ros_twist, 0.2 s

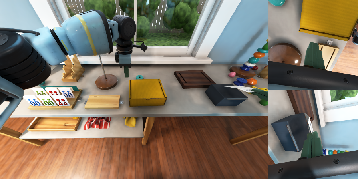R 467 -485 162, 94 4 -34, 34 1 94, 0. L 614 40 139, -1 0 -100, -100 -2 1, 0. Base. Head 0 46. Camera 226 0 423, 70 0 -72, 0 -100 0

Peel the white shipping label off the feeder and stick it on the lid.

right_twist: {linear: {x: 0.088, y: 0.224, z: 0.030}, angular: {x: 0.00, y: -0.01, z: 0.46}}
right_gripper: {position: 0.000}
left_twist: {linear: {x: 0.000, y: 0.000, z: 0.000}, angular: {x: 0.00, y: 0.00, z: 0.00}}
left_gripper: {position: 0.000}
cmd_vel: {linear: {x: 0.000, y: 0.000}, angular: {z: 0.00}}
head: {pan: 0.00, tilt: 0.00}
